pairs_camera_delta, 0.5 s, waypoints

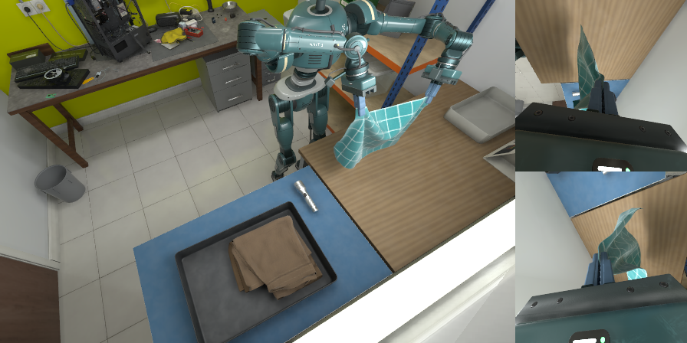R 344 -200 804, 32 77 55, -27 -48 83, 2. L 675 -285 957, -18 85 50, 40 53 -75, 2. Base. Camera 1021, -4 -54 -84

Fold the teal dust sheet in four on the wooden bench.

R: position x=+1 y=+23 z=+29 rotation rx=+6.4 ry=-4.6 rz=-7.4 grip=-2 | L: position x=+33 y=-49 z=-42 rotation rx=+4.6 ry=+7.9 rz=-10.9 grip=-2 | base forward=+0 left=+0 turn_left=+0.0
